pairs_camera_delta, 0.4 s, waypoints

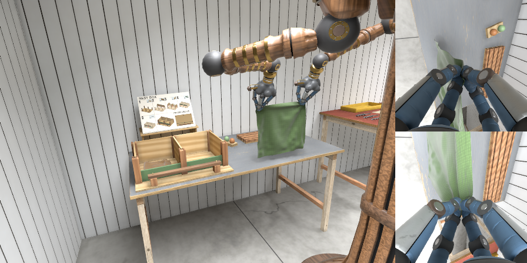R 697 -201 1456, -6 75 66, 47 -56 68, 2, tips 0 -11 181, 8 1 179, 1 11 184, -10 -3 184. L 391 -154 1373, -6 75 66, -88 -35 32, 0, tips 0 11 182, 12 0 182, 0 -6 182, -15 3 175. Base. Camera 683, -7 -95 -30

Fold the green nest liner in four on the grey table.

R: position x=+2 y=+0 z=+1 rotation rx=-0.5 ry=+0.7 rz=+0.1 grip=-2 thumb thumb_x=+0 thumb_y=+37 thumb_z=-28 index index_x=-44 index_y=-1 index_z=-39 middle middle_x=-1 middle_y=-57 middle_z=-45 ring ring_x=+57 ring_y=+3 ring_z=-45 | L: position x=-1 y=+1 z=+0 rotation rx=+0.1 ry=+0.0 rz=-0.1 thumb thumb_x=+0 thumb_y=-39 thumb_z=-29 index index_x=-52 index_y=+0 index_z=-44 middle middle_x=+0 middle_y=+51 middle_z=-42 ring ring_x=+34 ring_y=-2 ring_z=-26 | base forward=-71 left=+66 turn_left=-0.1
